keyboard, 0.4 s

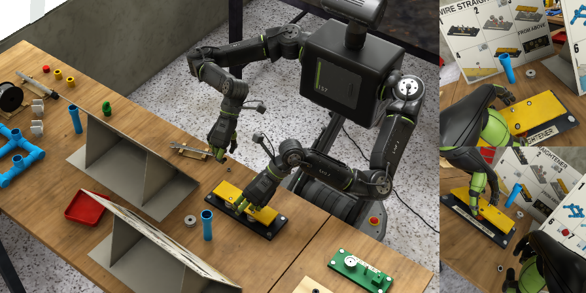R 0 1437 1291, 9 99 -6, -54 0 -84, 14, tips 17 27 107, 17 67 108, 6 44 73, -10 40 63, -22 40 57. L 52 1443 1124, -27 93 25, 61 -4 79, 71, tips 15 -4 124, 24 -89 125, 6 -90 125, -10 -40 66, -21 -39 60. Base. Camera 1497, -1 73 68, 100 2 0

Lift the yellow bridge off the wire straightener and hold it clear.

R> a1 r15 w1 k3 l6 middle 0 0 1 ring 0 0 3 little 1 0 2 L> f4 s1 x1
